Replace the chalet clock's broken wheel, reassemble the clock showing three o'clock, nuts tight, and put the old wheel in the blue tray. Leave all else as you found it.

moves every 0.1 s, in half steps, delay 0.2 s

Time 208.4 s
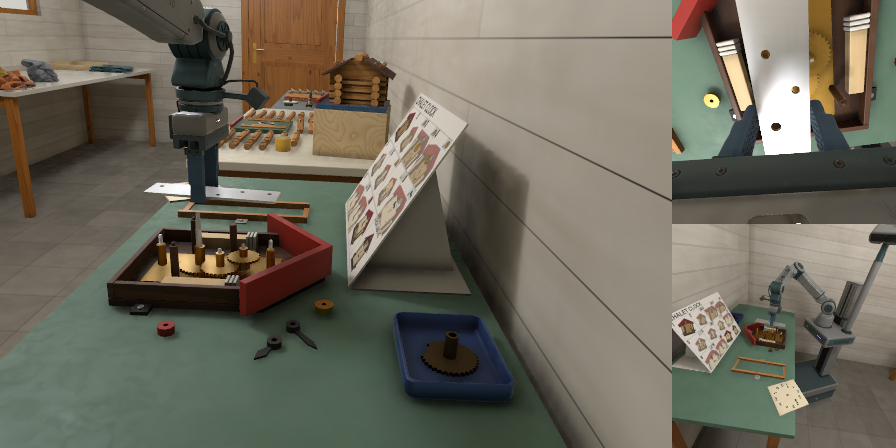C520 R452561435500600500490500400050e425482352

hold
hold
hold
R500510503e507512501
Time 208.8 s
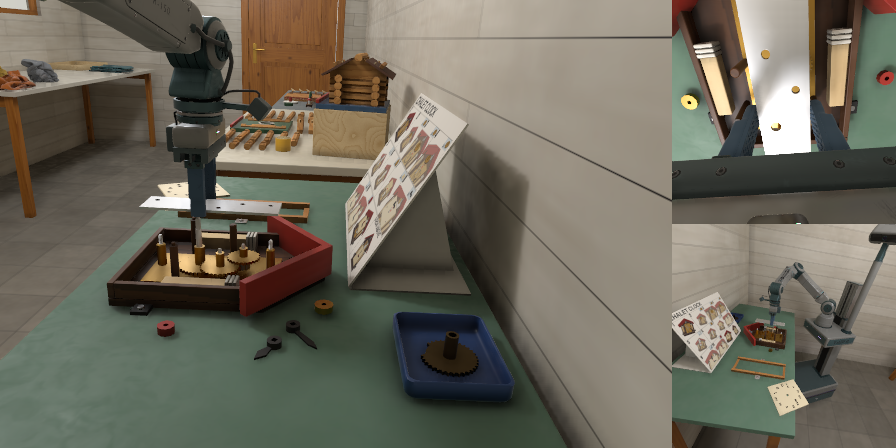C520 R454564428500600500498500400050e424482348

R500524503
R499534502
R499536502
R500534500
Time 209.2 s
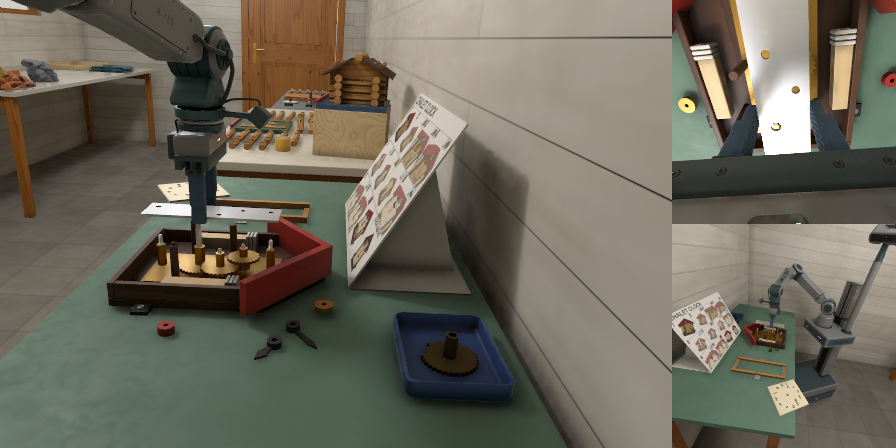C520 R454567428500600500498500400050e426485348

R500528500
R500514500
R500502500
hold
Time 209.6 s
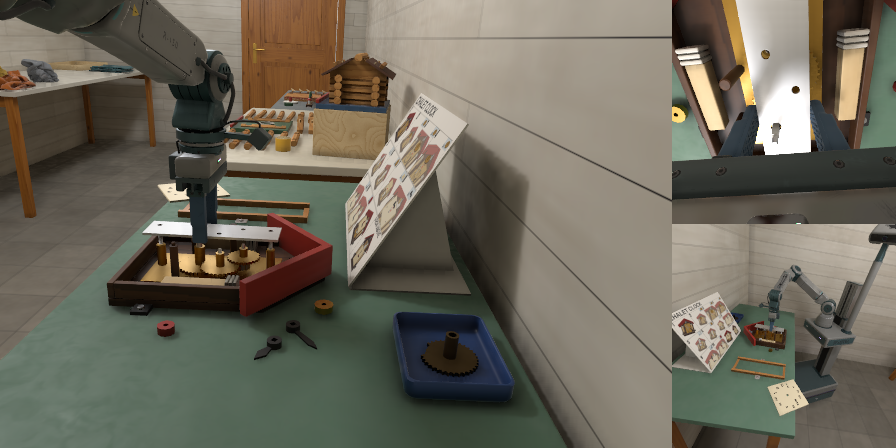C520 R453575428500600500498500400050e428487349

hold
R500510500
R500522500
R500528500
R498526499
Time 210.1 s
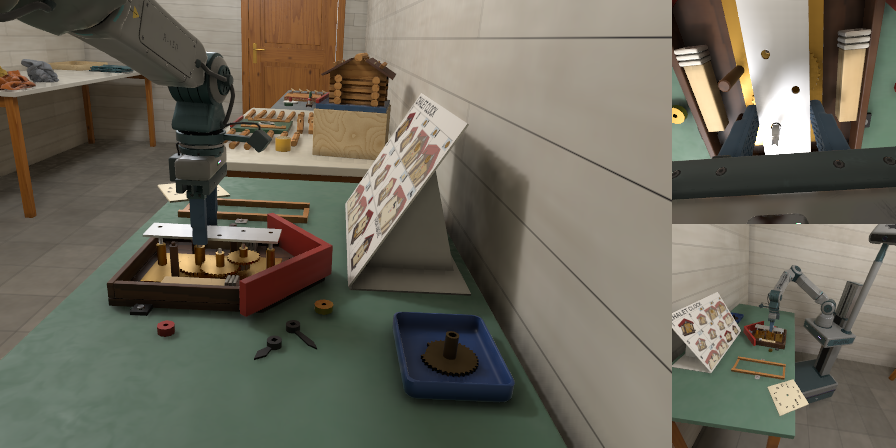C520 R454576428500600500498500400050e428488349

R500516500
R500504500
hold
hold
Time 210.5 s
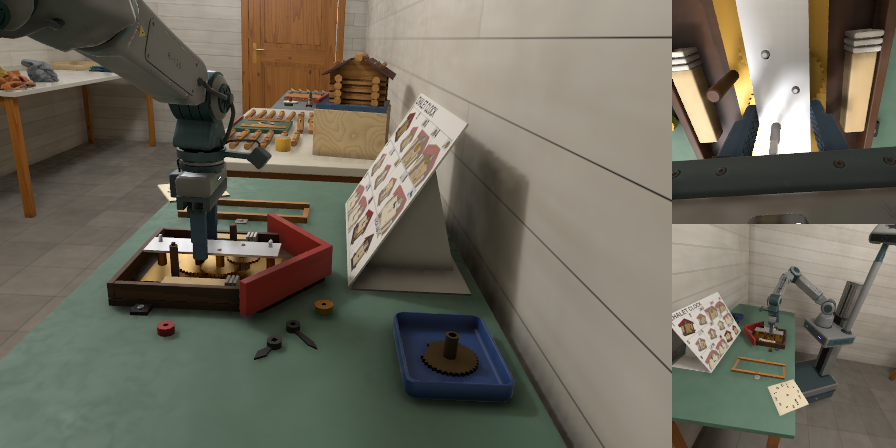C520 R453581428500600500498500400050e430490350

R500502500500500500516
hold
hold
hold
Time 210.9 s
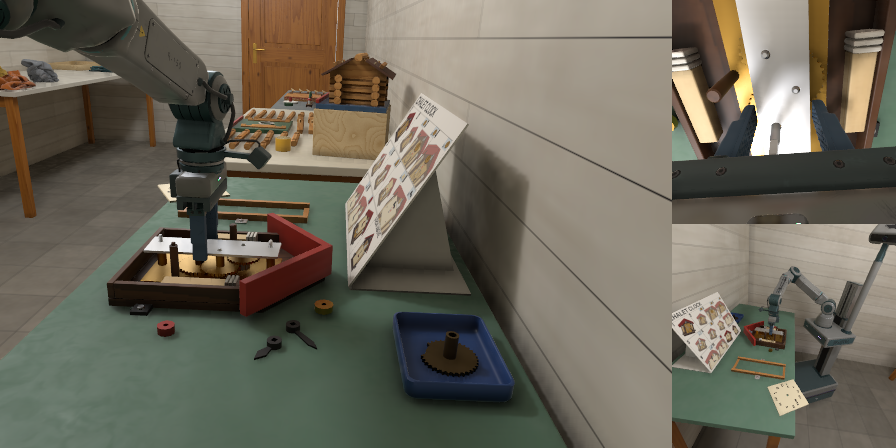C520 R453581428500600500498500400066e430490350

R500488500e500500497
R500468500e494492495
R500442500e485476492
R498414499e475462492
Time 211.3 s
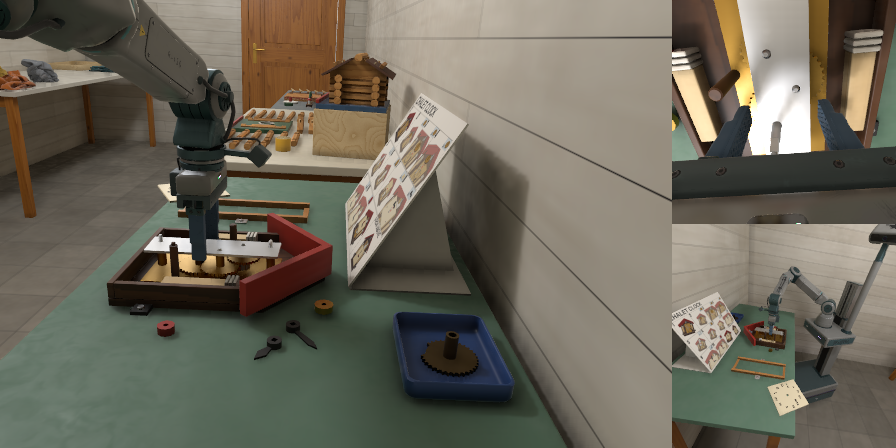C520 R454581428500600500498500400066e430490350

R505412497e475464492
R518432492500502500500e483478493
R544460477499508502473
R577484461499518502500
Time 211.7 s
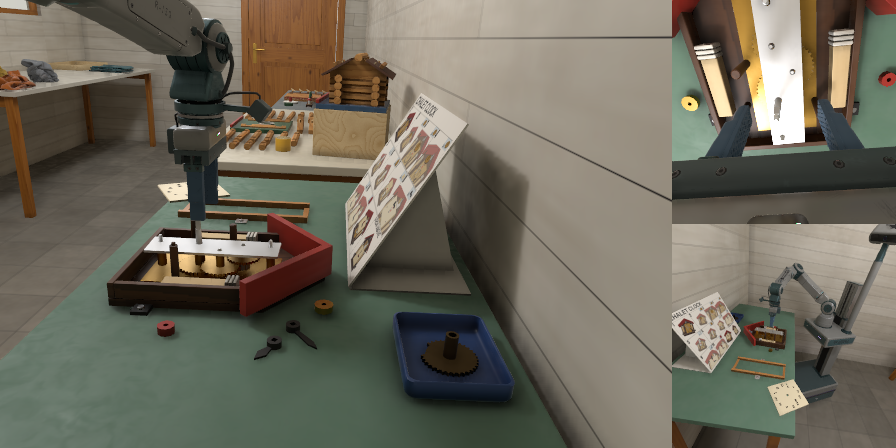C520 R454563428500600500498500400066e425484348

R600506450500524500500
R610522445500528500500
R610536445500528500500e530548497
R607550448500528500500e533558502
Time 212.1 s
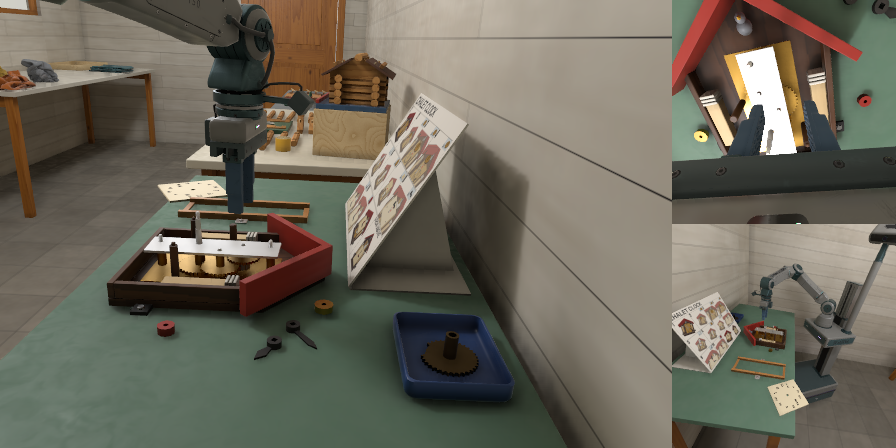C520 R472561419500600500484500401039e426485346

R598566453498528499500e532560506
R584578459498526499500
R560578471500520497500
R534566482500512497500
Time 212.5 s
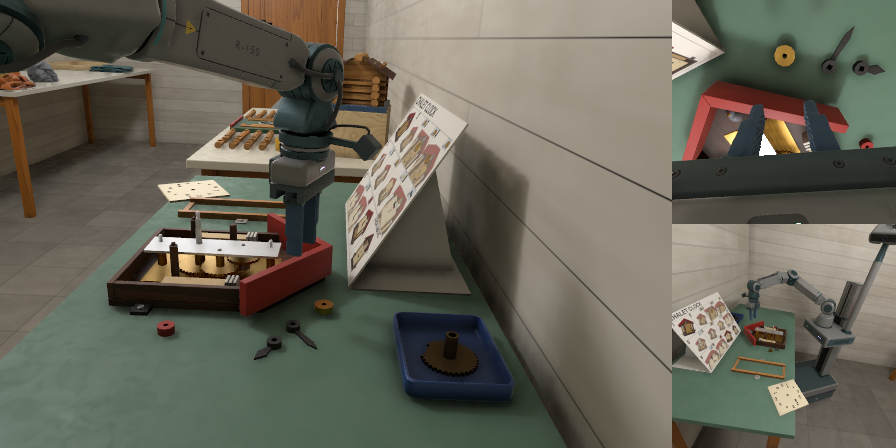C520 R491570409499600500466500406039e432497346

R514540493
hold
R502504501
hold
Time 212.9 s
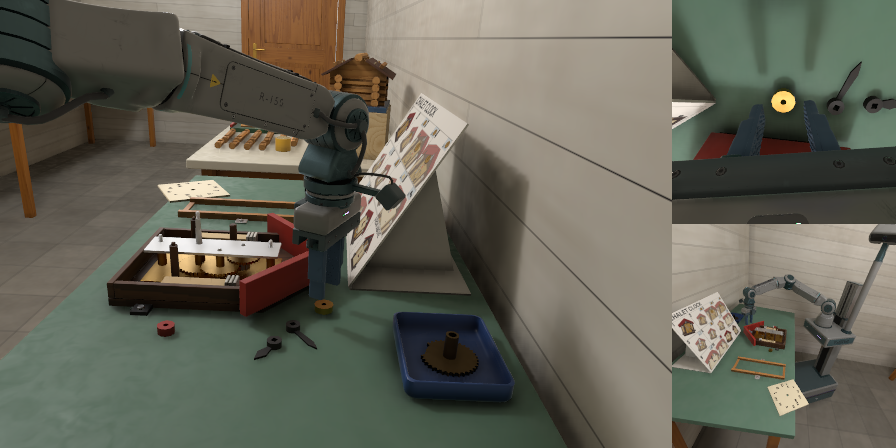C520 R500584405500600500457500410039e436505348

hold
R499514502
R497528500
R500536500
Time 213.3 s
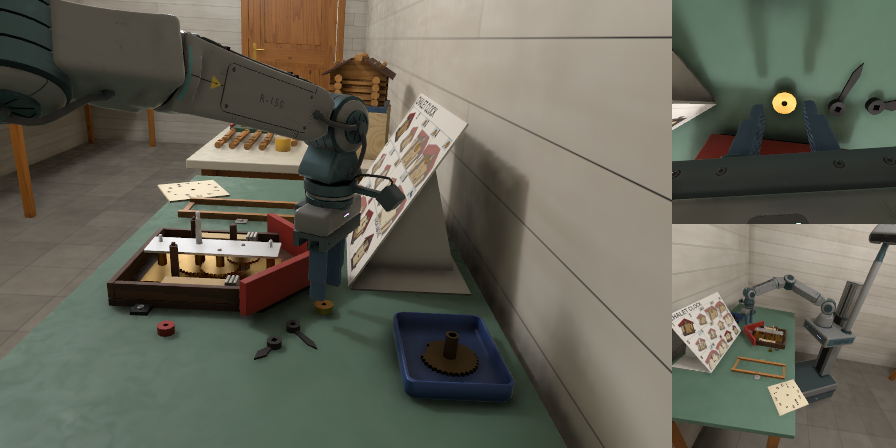C520 R500584405500600500457500410039e436505348

R500532500
R500520500
hold
hold
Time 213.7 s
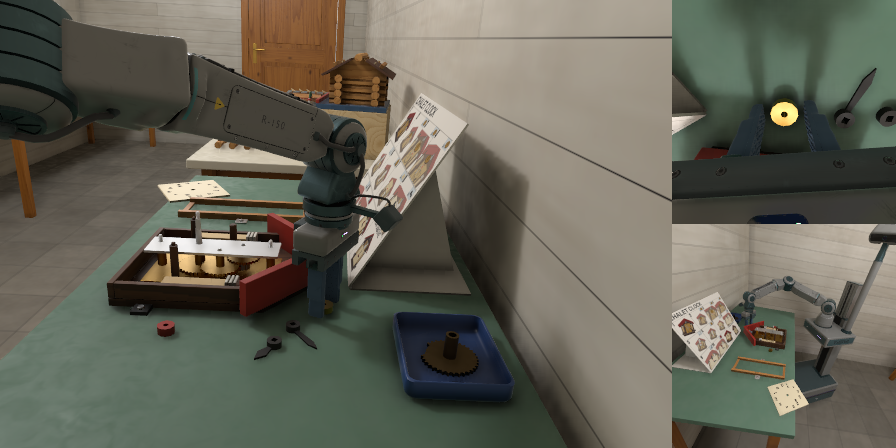C520 R500591405500600500457500410039e437508348

R500500500500500500461
hold
hold
hold
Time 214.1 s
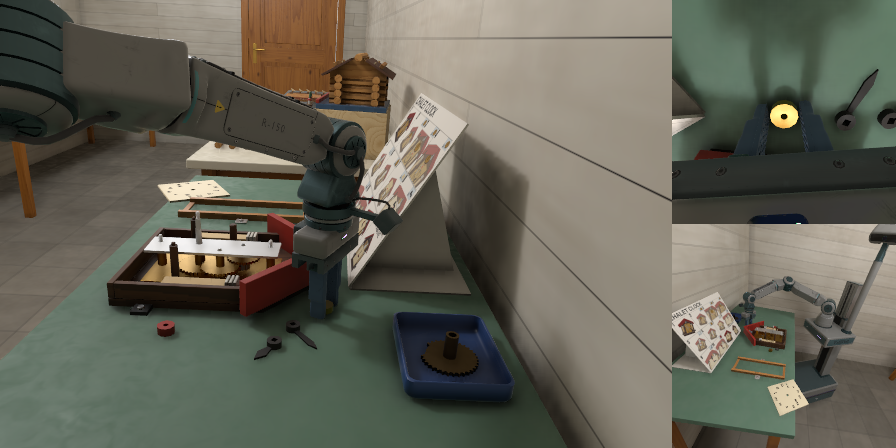C520 R500592405500600500457500410024e437509348

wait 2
R500484500e498500496
R499464502500498500500
R492438509500488500500
R483420520500476500500
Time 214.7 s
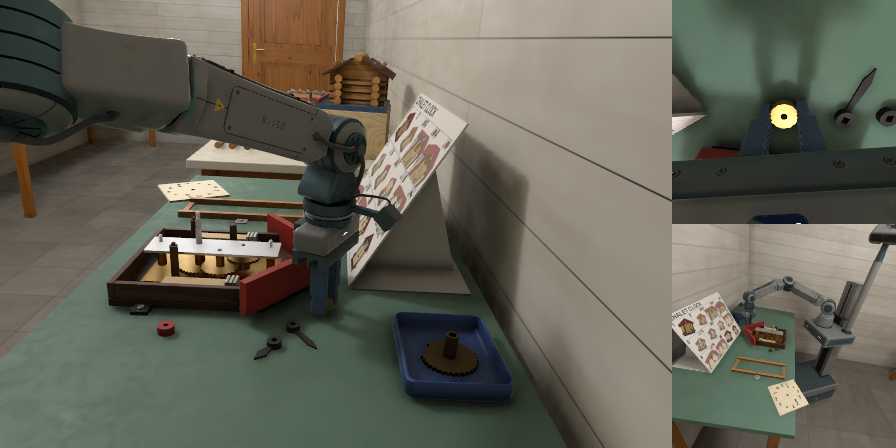C520 R500591405500600500457500410024e437509348

R468414536500468500500
R455420551500464500500e487460512
R442442569500462500500e490470518
R434468575500462500500e495478524
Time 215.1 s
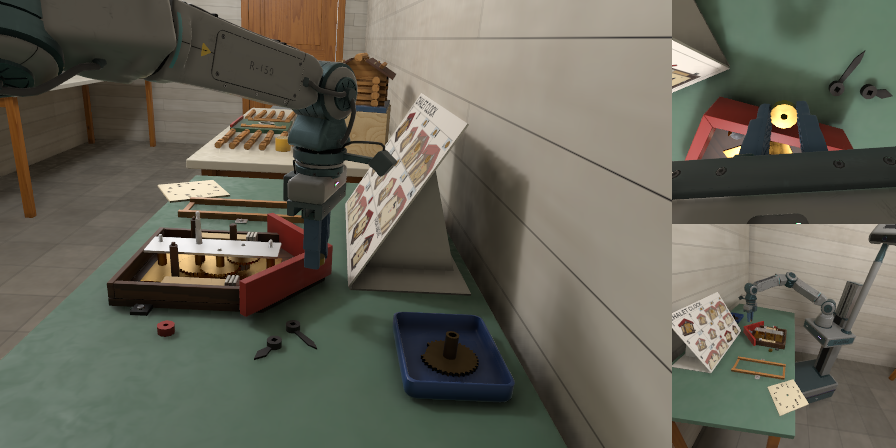C520 R495573410501600500475500403024e434501349

R437496572500466500500e500490527
R446516562502472501500
R466526542502482501500
R483528520500492500500
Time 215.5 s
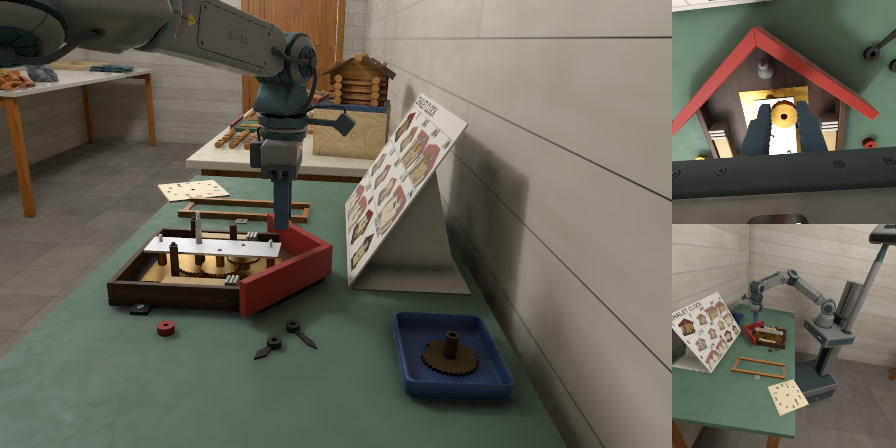C520 R483567424501600500498500400024e433496353

R495518506
hold
hold
R500510500
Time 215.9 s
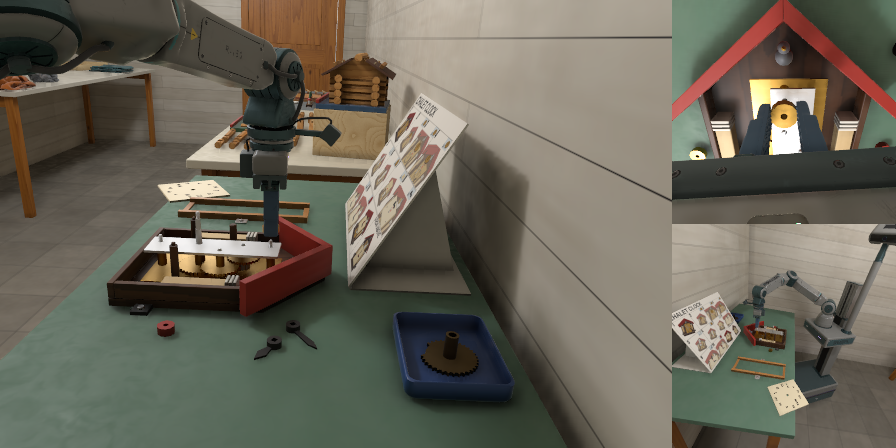C520 R479573430501600500507500400024e434497356

R499520502
R499524502
R500520500
R500512500
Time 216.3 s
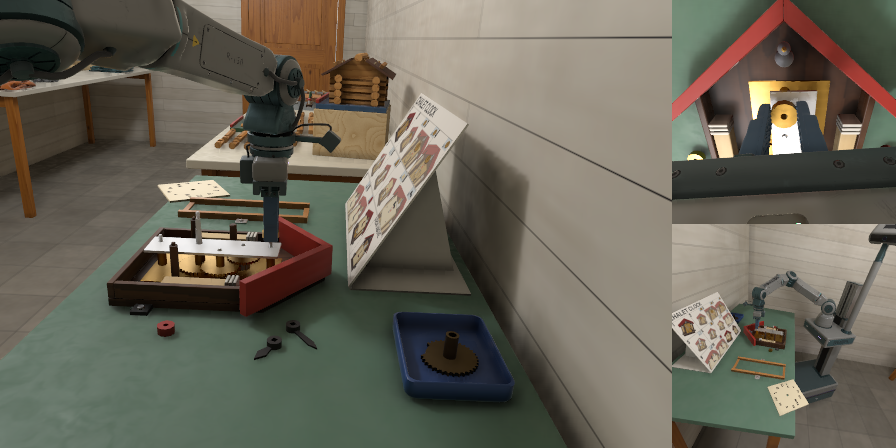C520 R479575430500600500507500400024e434498356

R500504500
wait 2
R500504500500544500500e499496502
R500504500502590501500
R500504500500608503500
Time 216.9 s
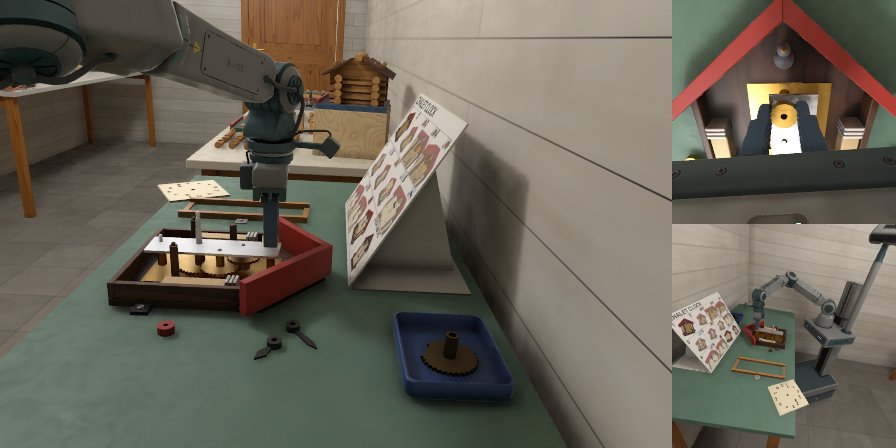C520 R479577430500600500507500400024e435499356

R500504500499610502500e491476516
R500504500499612502500
R502504501499612502500
R500504503499610502500e489478519
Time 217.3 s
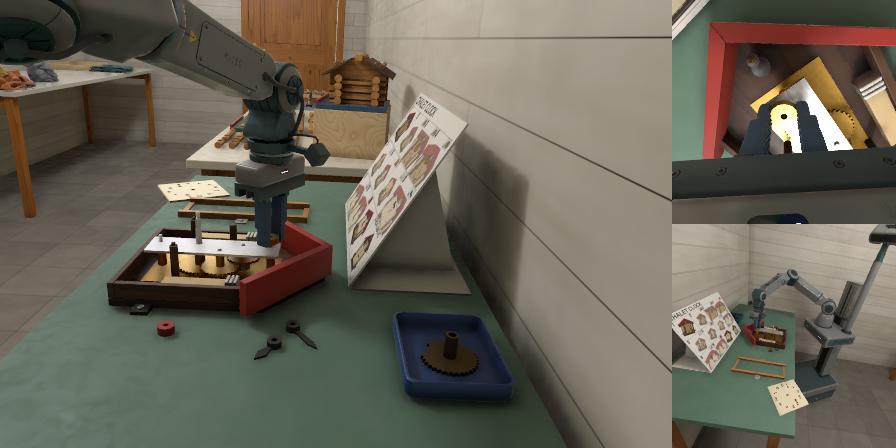C520 R478577430500600500439500421024e433494359

R500504503500610500500
R500504503502610501500
R502504501500610503500e487480524
R502504501500610503500
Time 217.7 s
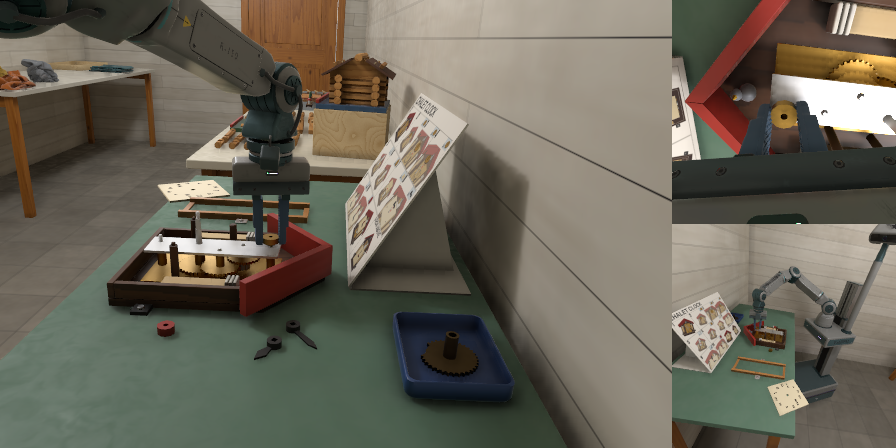C520 R478577430501600500402500481024e430489363

R502504501499612502500e489482525
R503504503499612502500
R503504503502610501500
R503504503500610500500
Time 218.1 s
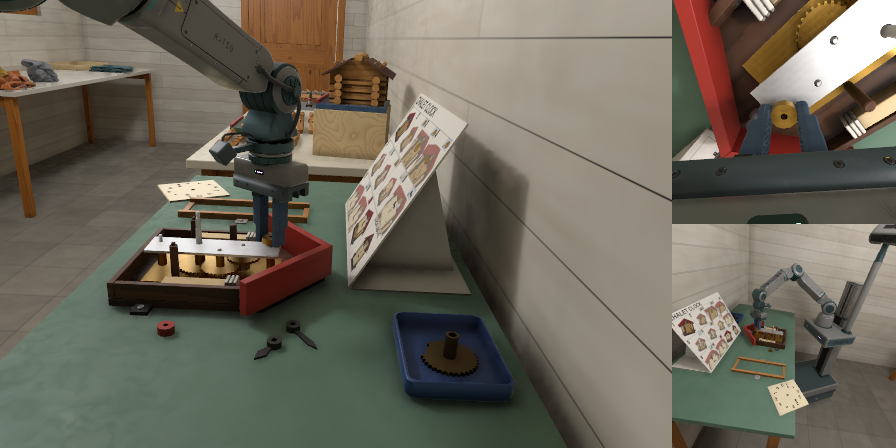C520 R478577430500600500425500567024e427484368

R503504503500612500500e486484528
R503504503500612500500
R502504501500610500500
R502504501500610500500
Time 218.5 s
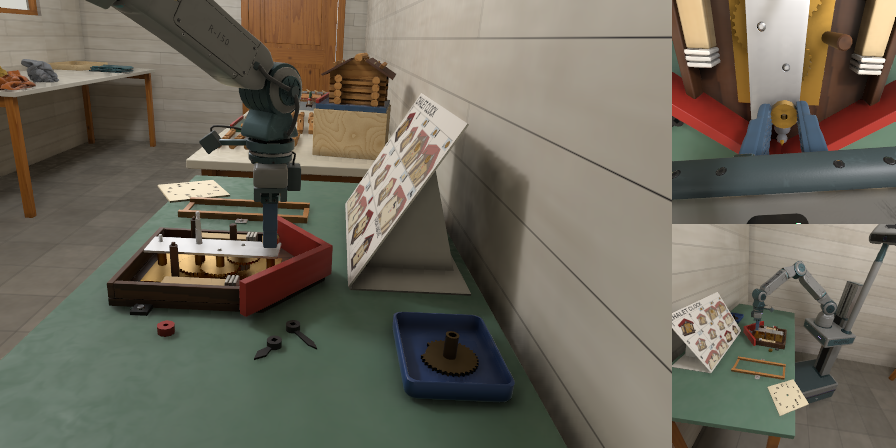C520 R478577430500600500488500599024e424479374

R502504501502610501500e488490526
R502504501502610501500
R502504501499610502500
R502504501499612502500
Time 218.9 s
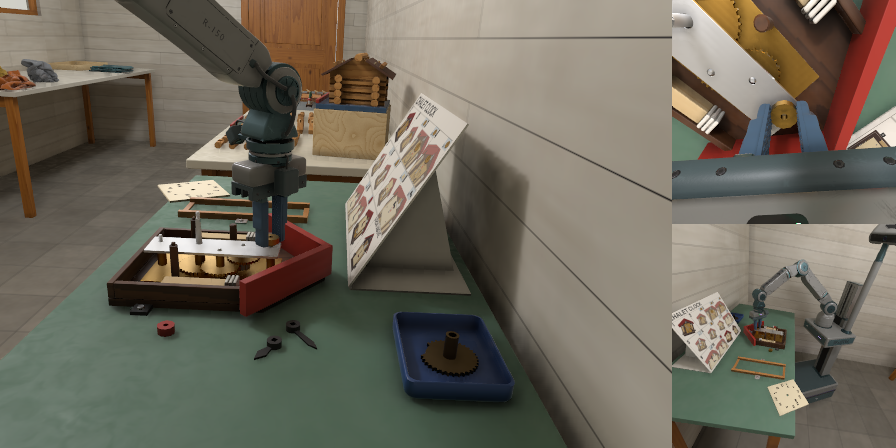C520 R478577430501600500564500577024e420476380

R502504501500604500500e489494525
R500504500500564500500
R500504500500524500500
hold
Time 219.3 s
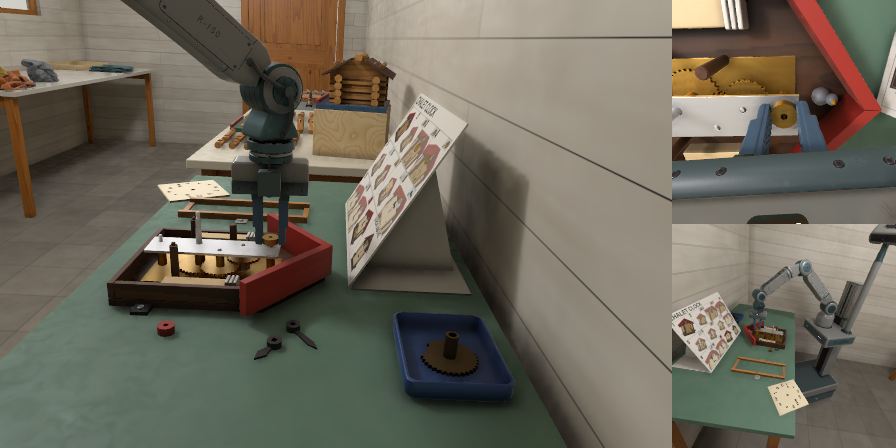C520 R478577430500600500600500497024e417474386

hold
R500504500500500500515
hold
hold
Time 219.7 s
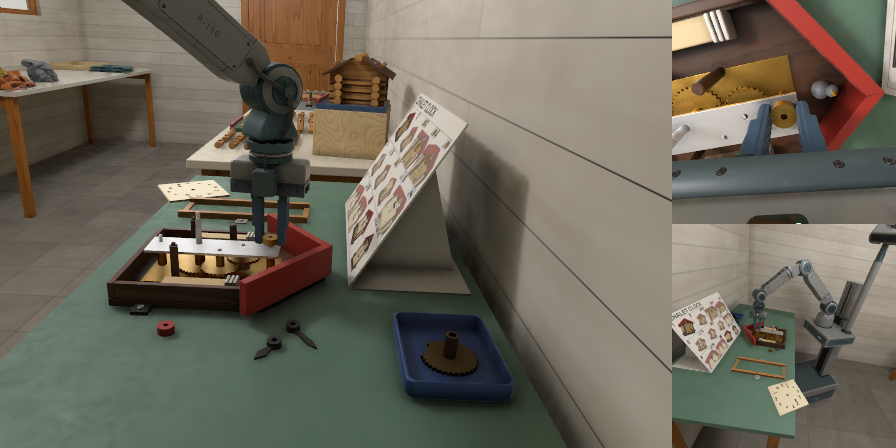C520 R478577430501600500599499487024e416473387

hold
R500498500500492500500
R500500500500454500500
R501500498500412500500
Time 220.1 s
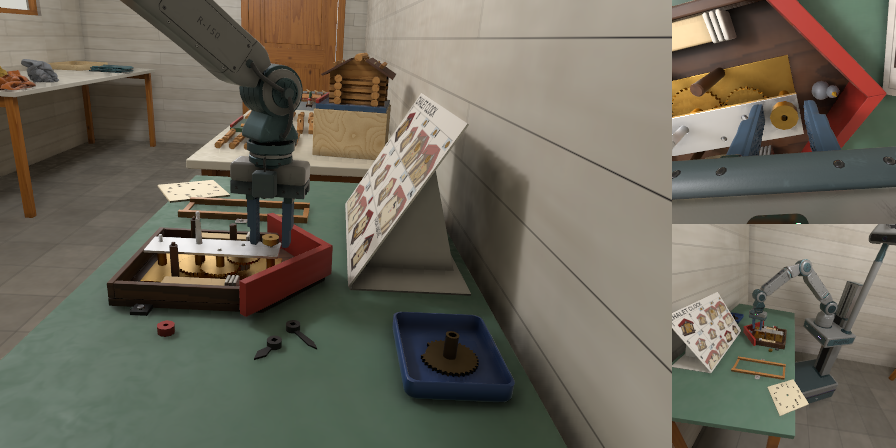C520 R478577430501600500599499487039e417474387

R501500498500392500500
R500498500500388500500e519512466
R499498502500386500500
R500500500500386500500
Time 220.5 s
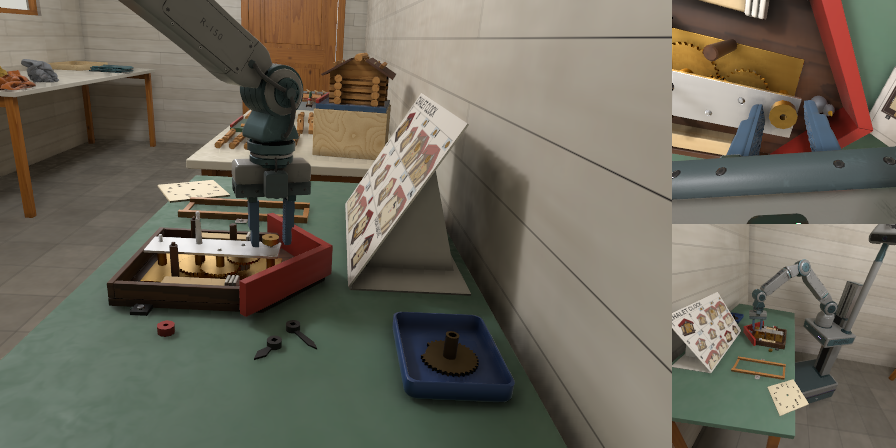C520 R479577430500600500592500540039e419475383

R500500500500388500500
R500500500501388498500e519518466
R500500500503388500500
R501500498500388500500
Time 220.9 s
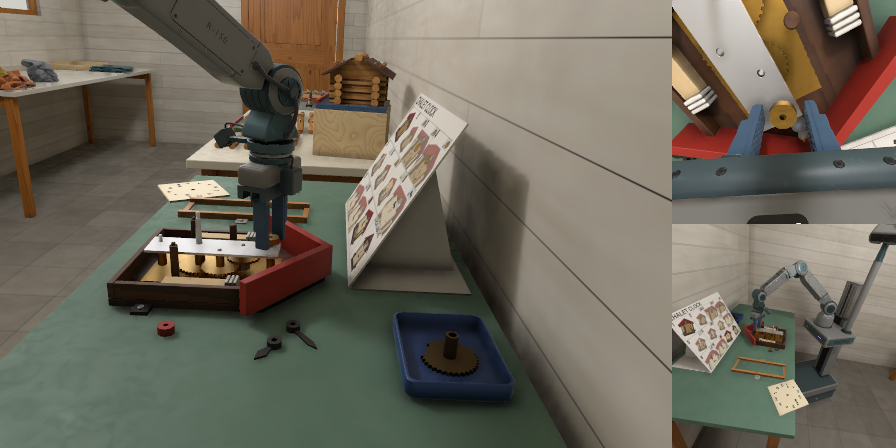C520 R478577430500600499530500595039e422477377

R500500500500388500500
R500500500500388500500e517524472
R501500498501388498500
R500500500501388498500e517526472
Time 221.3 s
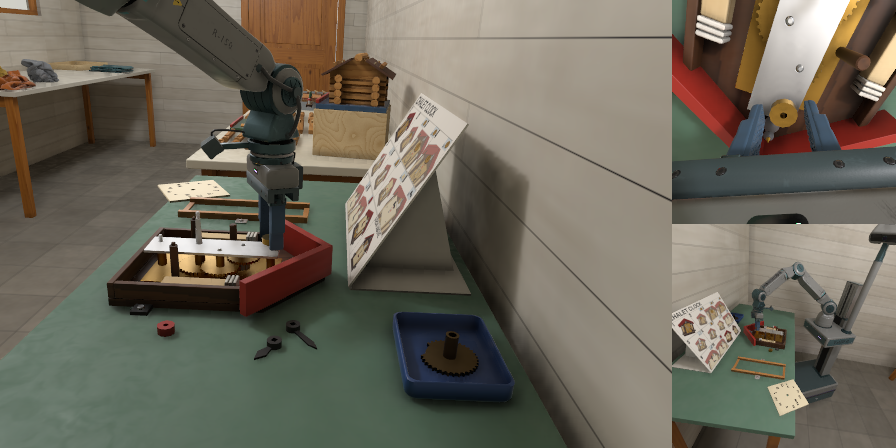C520 R478577430500600500449500586039e426482370

R497500500498388499500
R500500500498388499500
R500500500501386498500e515528476
R501500498501386498500
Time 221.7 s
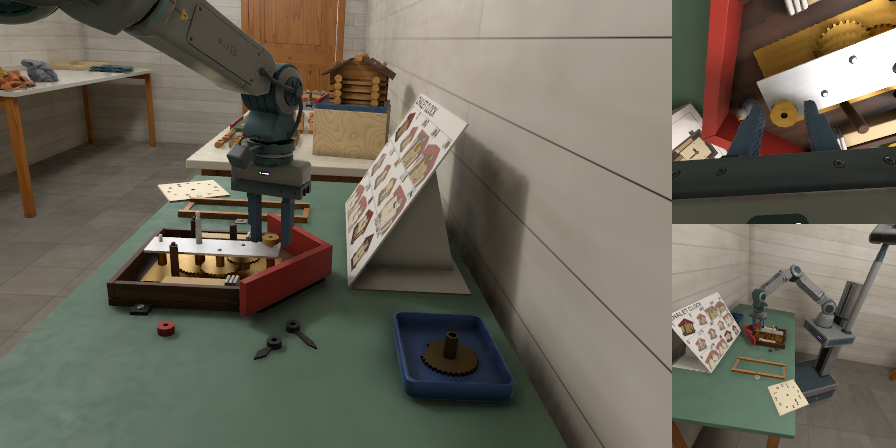C520 R479577430500600500402500519039e429487364

R501500498500388500500
R499500502500388500500e513530482
R499500502501388498500
R500500497501388498500
